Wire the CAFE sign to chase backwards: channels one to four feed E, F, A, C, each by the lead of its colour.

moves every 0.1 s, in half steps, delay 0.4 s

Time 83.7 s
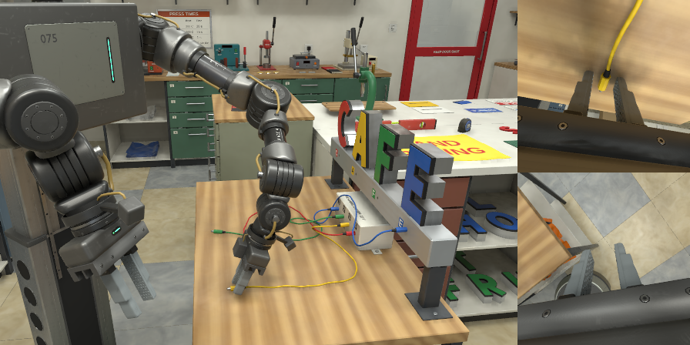C522 R462599365539591488471500404028e386527339 L488658452462592493517499401028e506561508

hold
hold
hold
L513476507500496500500
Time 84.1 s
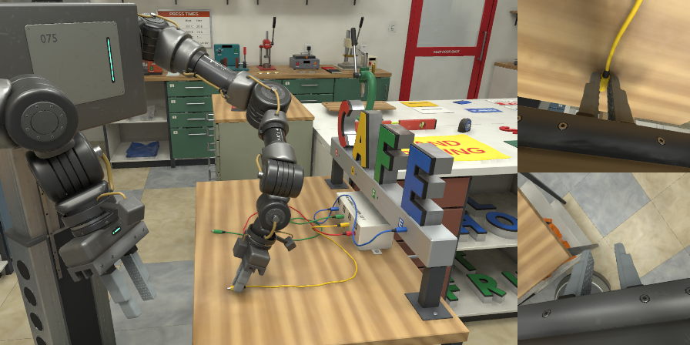C522 R462599365539591488471500404028e386527339 L488658452462592493517499401011e506561508

L528450520500488500500
L550432546500464500500
L565434570500440500500e549468640
L574444586500422500500
L574454586498416502500
L570466580498414502500
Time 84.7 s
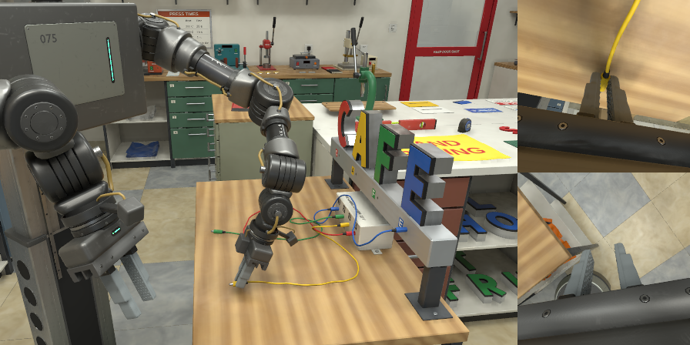C522 R462599365539591488471500404028e386527339 L491654453462592492520500402010e508559511

L567470574500412500500
L561474571500414500500
L561476571500414500500
L561476571500414500500e481482596
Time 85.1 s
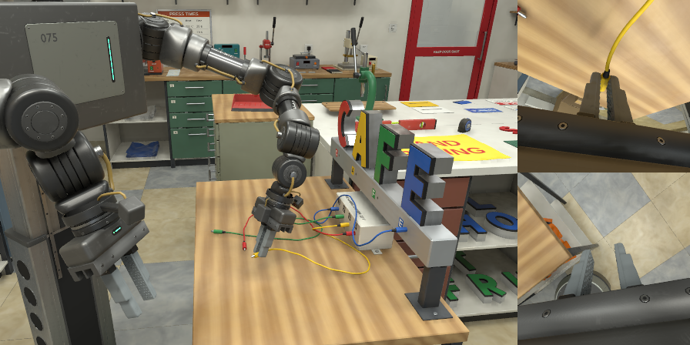C522 R462599365539591488471500404028e386527339 L503643469470592476562499422010e515554540

L561476571500412500500e480478584
L559476571500412500500e479480574
L559478571498414502500e478482564
L559478573500414500500
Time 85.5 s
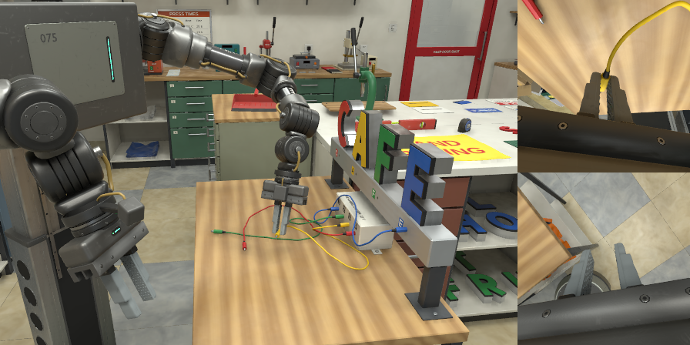C522 R462599365539591488471500404028e386527339 L515638483489592463595499469010e512553566

L559476573500414500500
L559476577500412500500
L562476581500412500500
L562476585500414500500
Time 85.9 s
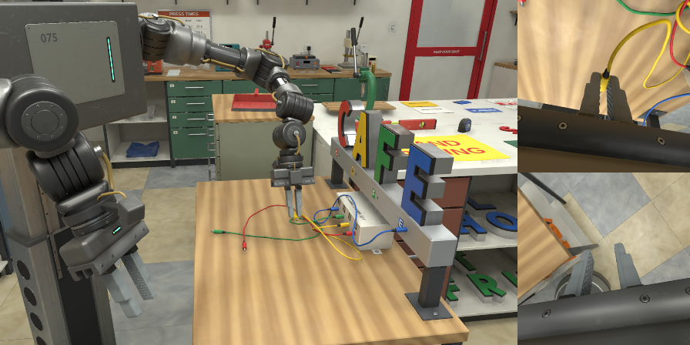C522 R462599365539591488471500404028e386527339 L527633498511592463596500527010e507549581

L566472588500414500500
L573472596500412500500e503476508
L580472601500414500500e506476499
L583482593500426500500
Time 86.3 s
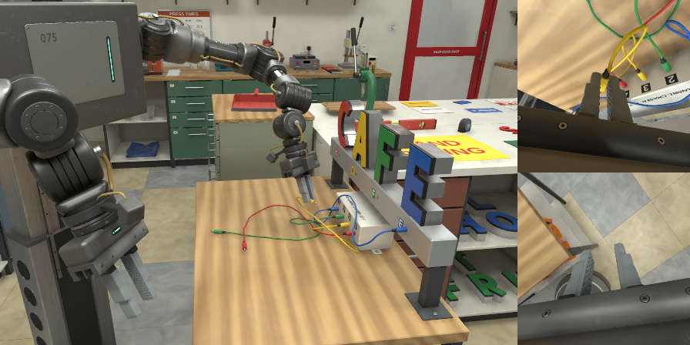C522 R462599365539591488471500404028e386527339 L538628513530592475565500576010e504545588

L582488579500442500500
L569500552502466500500
L551504527
L527506510
